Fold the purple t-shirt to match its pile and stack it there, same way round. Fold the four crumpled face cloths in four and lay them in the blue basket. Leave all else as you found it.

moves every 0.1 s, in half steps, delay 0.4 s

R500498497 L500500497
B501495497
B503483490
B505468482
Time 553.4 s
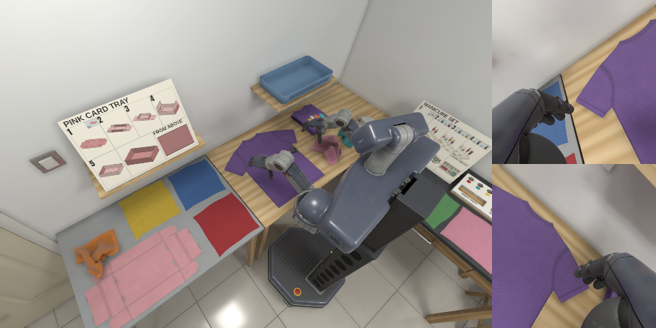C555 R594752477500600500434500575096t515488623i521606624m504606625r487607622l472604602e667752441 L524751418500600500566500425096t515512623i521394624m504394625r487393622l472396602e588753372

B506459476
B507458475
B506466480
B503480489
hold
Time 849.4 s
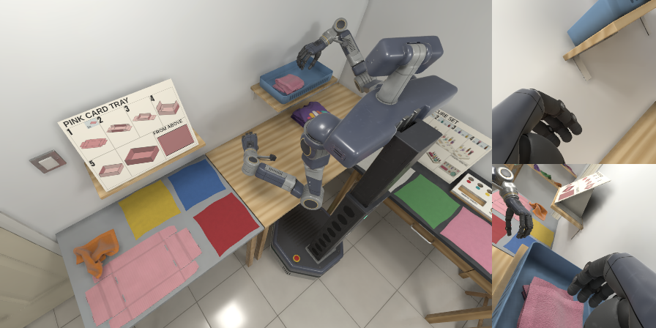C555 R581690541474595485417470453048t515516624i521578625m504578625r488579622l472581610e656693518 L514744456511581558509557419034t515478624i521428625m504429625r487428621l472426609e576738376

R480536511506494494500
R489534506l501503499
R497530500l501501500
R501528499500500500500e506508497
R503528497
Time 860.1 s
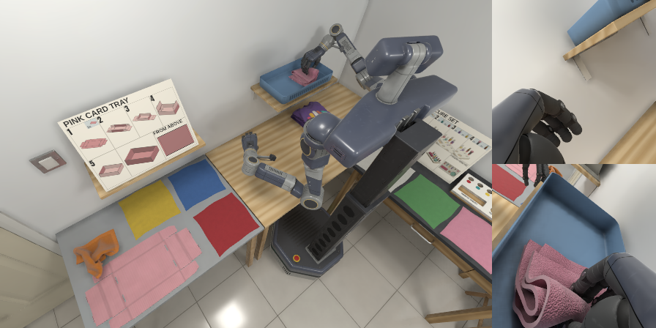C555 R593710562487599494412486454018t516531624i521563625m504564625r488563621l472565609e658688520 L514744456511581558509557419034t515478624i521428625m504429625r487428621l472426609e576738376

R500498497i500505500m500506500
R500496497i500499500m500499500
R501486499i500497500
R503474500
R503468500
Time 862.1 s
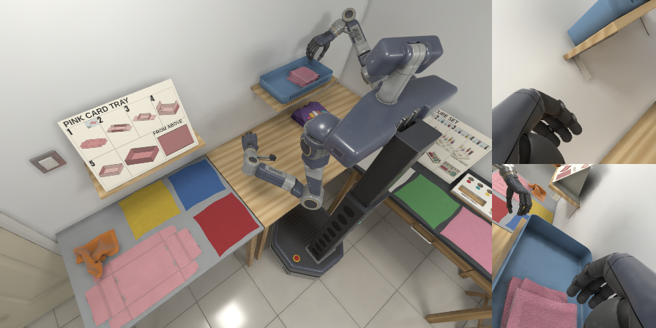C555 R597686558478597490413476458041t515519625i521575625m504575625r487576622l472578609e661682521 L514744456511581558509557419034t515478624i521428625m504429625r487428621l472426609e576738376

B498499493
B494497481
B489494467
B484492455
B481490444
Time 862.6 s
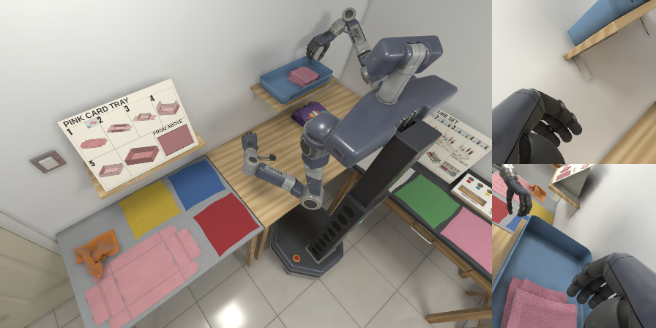C555 R599686558479597490412476459041t515519625i521575625m504575625r487576622l472578609e662682521 L515745458512581558508557419034t515478624i521428625m504429625r487428621l472426609e576738376

B478489436
B476488430
B475488427
B475488426
B475489428
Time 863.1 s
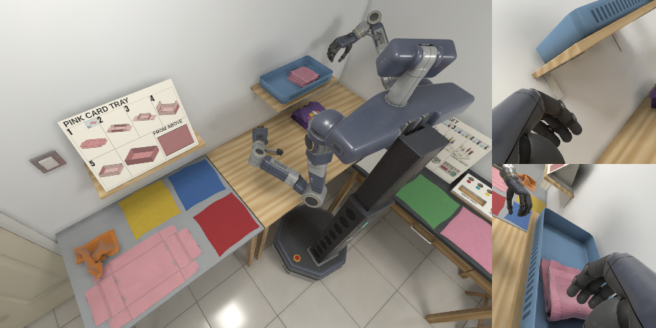C555 R635686554477597494406476475041t515519625i521575625m504575625r487576622l472578609e692682506 L535744470521581555494557418034t515478624i521428625m504429625r487428621l472426609e580738379

B477489433
B480490440
R496498499500500500500 B483491450
R494500500 B487493461
B491496474
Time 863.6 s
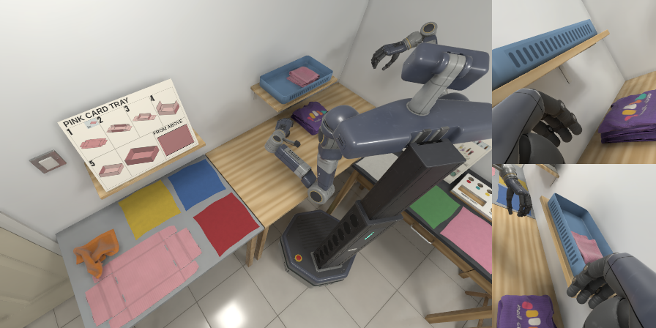C555 R688686536476597500403476501041t515519625i521575625m504575625r487576622l472578609e729682474 L569744482535581547472557423034t515478624i521428625m504429625r487428621l472426609e588738382

B496498487
hold
hold
hold
hold
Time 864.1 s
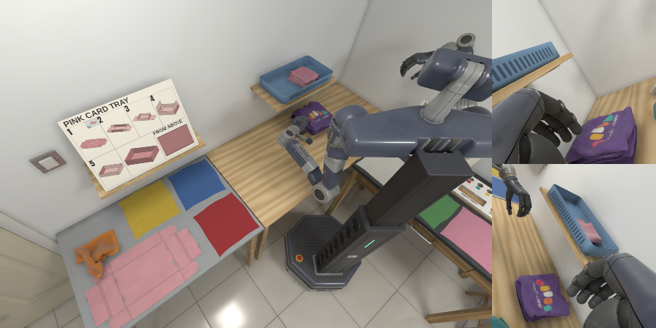C555 R711686522476597504404476514041t515519625i521575625m504575625r487576622l472578609e744682456 L586744484541581542462557427034t515478624i521428625m504429625r487428621l472426609e592738384

hold
R500500494 L500500497
R497508497e499508501 L499510499e501510504
R497522500e497522503 L499524499e500526503
R497536500e497536503 L499536499e500538503
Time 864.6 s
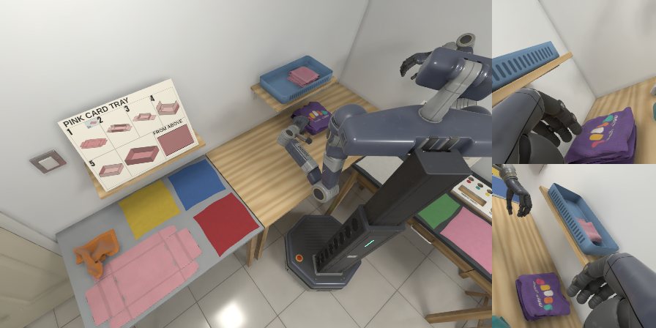C555 R710686523476597503404476514041t515519625i521575625m504575625r487576622l472578609e744682456 L586744485541581542462557427034t515478624i521428625m504429625r487428621l472426609e591738383

R499546499e500544500 L499546499e500542500
R500550497e499546499 L500550497e499542499
R500546494e500546500 L500548497e500542500
R499540496e499542501 L500540497e500542503
R499540499e499540501 L499540499e500542503
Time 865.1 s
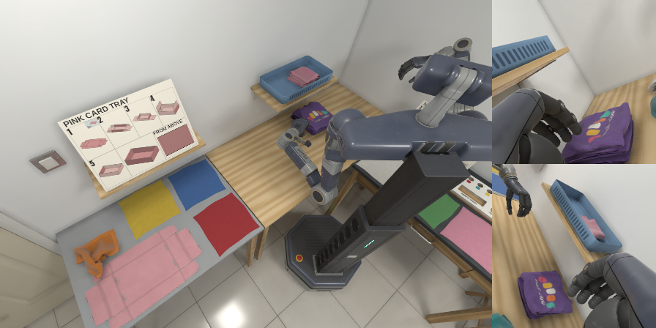C555 R710695523476597503404476514041t515519625i521575625m504575625r487576622l472578609e744689456 L586754485541581542462557427034t515478624i521428625m504429625r487428621l472426609e591745383

R499538499e499538501 L499540499e500542503
R497538497e499538501 L499538499e500542503
R499538496e499540501 L499538499e500542503
R500540497e499540501 L500540497e500542503
R500534497e500536503 L500536497e501542504
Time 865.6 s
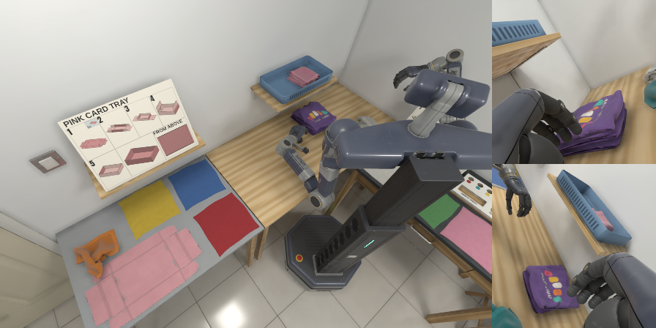C555 R710706523476597504404476514041t515519625i521575625m504575625r487576622l472578609e744701456 L586765485541581542462557427034t515478624i521428625m504429625r487428621l472426609e591756383

R499522499e499526504 L499522499e503538508
L499508499e501520507
hold
R499498496
hold
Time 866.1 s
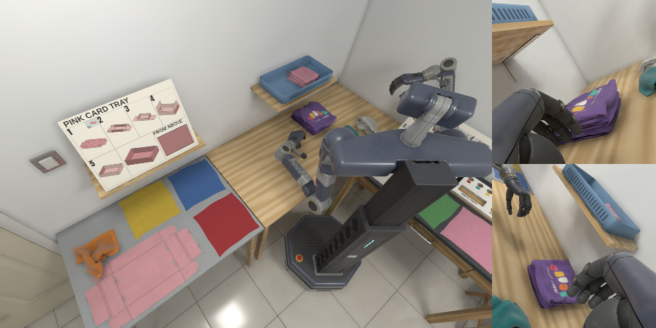C555 R710716523476597503404476514041t515519625i521575625m504575625r487576622l472578609e744712456 L586774485541581542462558427034t515478624i521428625m504429625r487428621l472426609e591767383

hold
R493518490501512501500 L510502504499502501500t500501500m500499500r500499500
R487536482501524504500 L521504510499504501500
R486542477500530506500 L527502513499506501500
R486540477500530506500 L528504514497508503500
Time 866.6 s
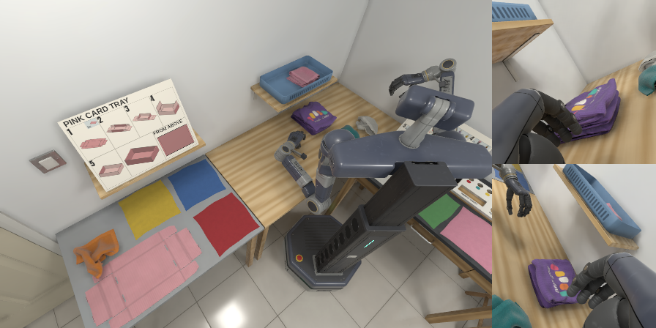C555 R710716523476597504404476514041t515519625i521575625m504575625r487576622l472578609e744712456 L586774485541581542462557427034t515478624i521428625m504429625r487428621l472426609e591768383

R486540477501530504500 L533504516499508504500
R484540479503528506500r500499500l500499500 L535506518499508504500
R484540479503528506500 L537506520497508503500
R486540477500530506500 L540506520497510503500t500501500i500499500m500499500r500499500l500499500
R486540477500530506500e486556449 L542506520497510503500
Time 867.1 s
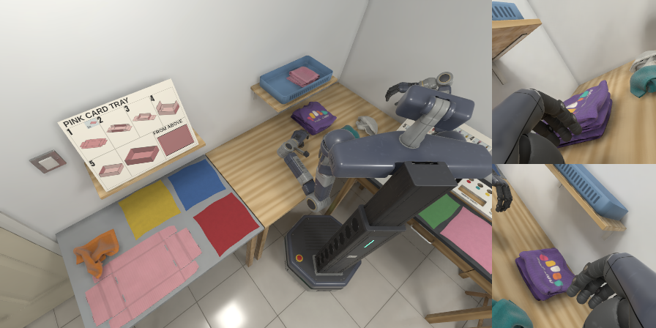C555 R707727518474596511412472538041t515519625i521575625m504575625r487576622l472578609e745730445 L593776488542583538457555429035t515478624i521428625m504428625r487427621l472426609e591768387

R484540479501528504500t501502500e482554448 L542506523497510503500
R484540479501528504500t500501500i500499500m500499500e472552449 L544506524497510503500
R483540477501528507500 L547506524497512506500l500499500
R483540477503528506500 L547508524497512506500
R484540479501530504500r500499500l500499500 L548508525496510504500
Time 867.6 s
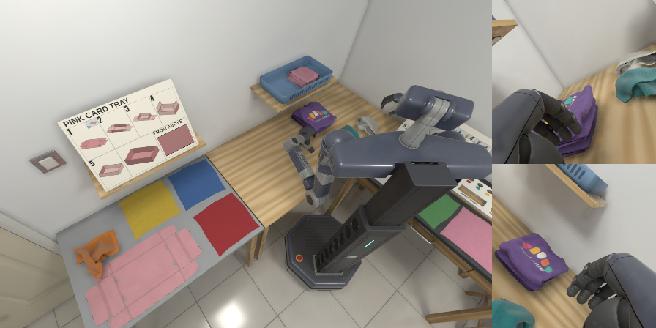C555 R703738513473594520427467560041t515519625i521575625m504575625r487575622l472577609e741747431 L605778494542585532449551431037t515479624i521427625m504427625r487426622l472425609e592770394

R484540479501530504500 L548506525497510503500
R484540479501528504500 L549506524499512504500t500501500i500499500m500499500r500499500
R484540479500528506500 L549508524497512506500
R484536479500526506500 L544506524496510504500
R490522487500516503500 L527502513
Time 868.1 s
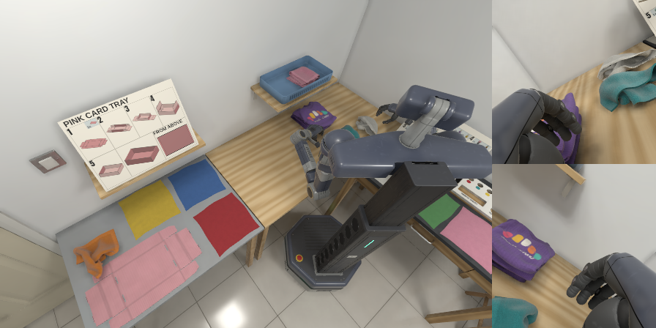C555 R698750507476592529451462579039t515520625i521574625m504574625r487574622l472576609e728761416 L619780502542588523438546436037t515479624i521427626m504427625r487426622l472424609e595770403

L508500503500502500500
hold
hold
hold
hold
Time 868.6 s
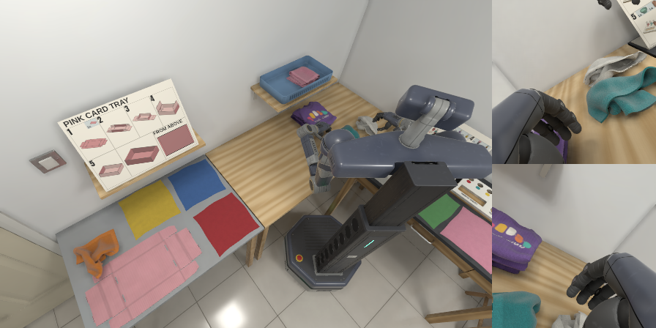C555 R696756504477592533465461585039t515520625i521574625m504574625r487574622l472576609e714767406 L627782506541589519433543439039t514480624i521426626m504426625r487425622l472424609e598769410

L497500497
L496500499
hold
hold
hold
R494516489501514501500t500501500i500499500m500499500 L520502508499504501500l501499500
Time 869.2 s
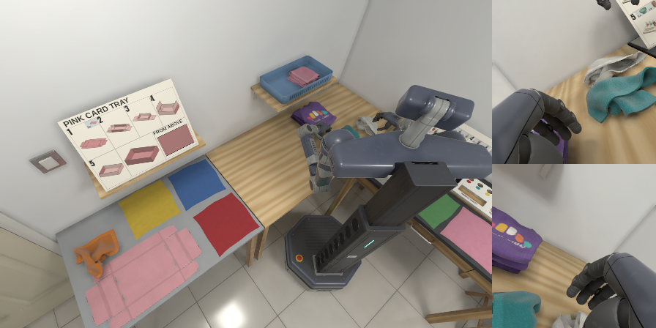C555 R696756504477592533465461585039t515520625i521574625m504574625r487574622l472576609e714767406 L627782506541589519433543439039t514480624i521426626m504426625r487425622l472424609e598769410

R486534480501526504500 L541506521497510503500t501501500
R482540479503530506500 L547506524497512506500
R484540479501530504500t500502500r500499500l500499500 L545506523497510506500
R484540479501528504500t500501500 L544506521497510503500
R484540479501528504500 L541506521497510503500i500499500m500499500r500499500
R484540479501530504500e395468449 L538506518497508503500
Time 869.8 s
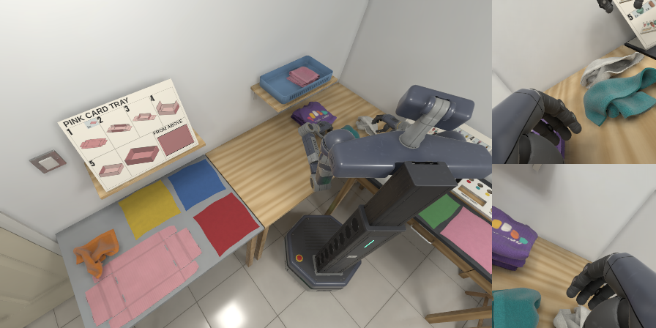C555 R694762502480591537479459589038t515520625i521573625m504573625r487574622l472576609e698770398 L634783510540590515429541443039t515480624i521426626m504426625r487425622l473423609e601767416

R484536479501528504500e405462456 L534504517499506504500
R489522486500516503500e436472479 L520502508500504503500
R496508493e463484500 L507498501
Re473490510
R497508494501506501500i500499500 L508500503500502500500
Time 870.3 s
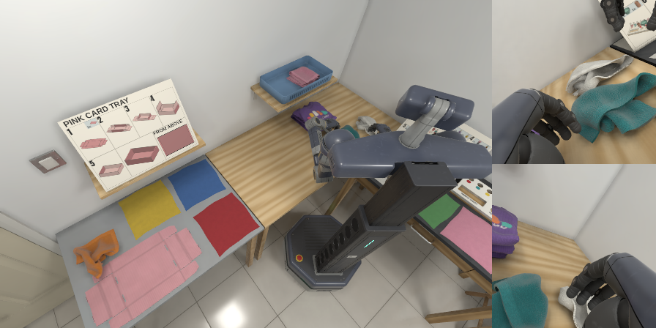C555 R690773497487590543506458590037t515521625i521573625m504573625r488573622l472575609e670763384 L644785515538592509423537448040t515481624i521425626m504425625r487425622l473423609e605764425

R490524487501518504500e442462482 L518504510499504501500
R487528484500520503500e435456483 L520502511499504501500
R493516490e452468500
R500504497500504500500e467480513
R500504497501506501500e467478510 L504500499500502500500t500501500l500499500
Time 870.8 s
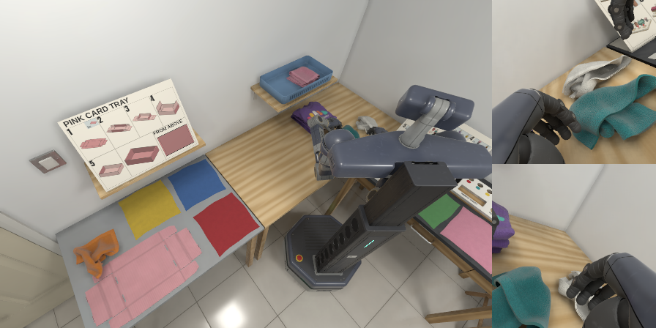C555 R689776496488589544512458590036t515521625i521572625m504573625r488573622l472575609e658757382 L647785517537592508422536449041t515481624i521425626m504425625r487425622l473423609e606763428

R492520489501516504500e456460496 L516502504499504501500
R489528483501520504500e453452490 L518500507499504501500
R492518489500512503500 L510498504
R499504496500504500500
hold
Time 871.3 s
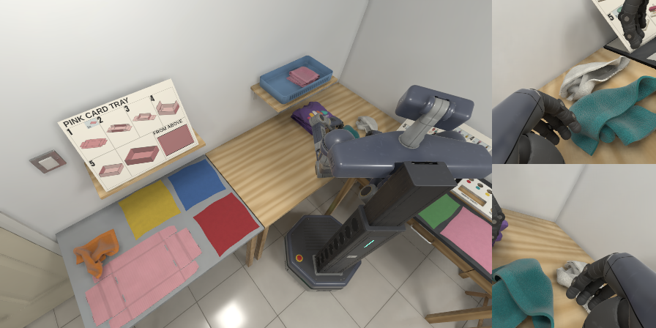C555 R688780494492589545522458588036t515521625i521572625m504573625r488573622l472575609e646748382 L649786518537593506420535451041t515481624i521425626m504425625r487425622l473423609e607762430

hold
hold
L510510504497498511500t500501501i500499500m500499500r500499500l500499500
L521520513496496521500t500502501i500498500m500498500r500498500l500498500
L527522516496496527500t500502500
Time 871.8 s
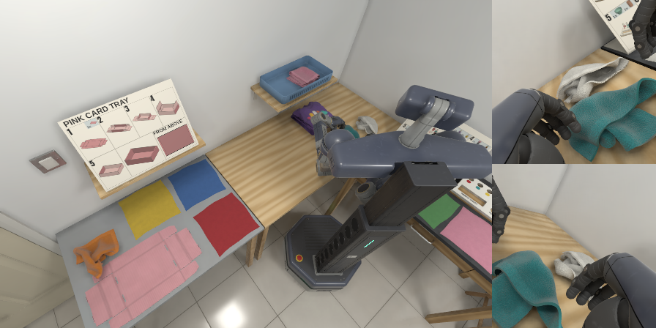C555 R687783492494589546529458586036t515521625i521572625m504573625r488573622l472575609e643744381 L651786519537593505420534452041t515481624i521425626m504425625r487425622l473422609e607761431

L525522514496494527500t500502500i500498500m500498500r500498500l500498500e524482521
L525520514494494525500
L524520513496496524500m500499500
L517520508i500499500
L508522503501498504500
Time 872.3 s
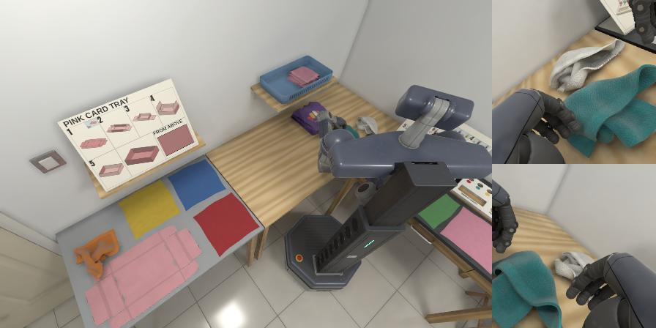C555 R687783492494589546529458586036t515521625i521572625m504573625r488573622l472575609e643744381 L656792523517599502416515447046t515484624i521423626m504423625r487422621l473420609e611758435

L504522501
L504522501500500500500
L504520501
L504520501t500499500i500501500r500503500l500503500
L504512501501500499500t500494500i500503500m500501500r500506500l500506500
